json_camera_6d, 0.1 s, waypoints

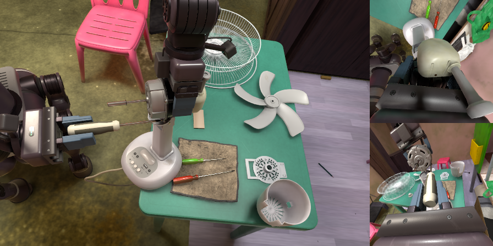R -188 16 461, 96 -13 24, 22 89 -41, 25. L -16 -55 490, -14 70 70, 28 71 -65, 74. Camera 1447, 10 -51 -86
{"right": {"position": [-0.188, 0.016, 0.461], "rotation": [0.162, -0.446, -0.880, 0.223, 0.886, -0.408], "gripper": 0.025}, "left": {"position": [-0.016, -0.055, 0.490], "rotation": [0.950, -0.101, 0.294, 0.276, 0.710, -0.648], "gripper": 0.074}}

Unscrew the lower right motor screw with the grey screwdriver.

{"right": {"position": [-0.183, 0.016, 0.459], "rotation": [0.020, -0.837, -0.547, 0.276, 0.530, -0.802], "gripper": 0.000}, "left": {"position": [-0.022, -0.054, 0.487], "rotation": [0.949, -0.072, 0.308, 0.265, 0.712, -0.650], "gripper": 0.065}}
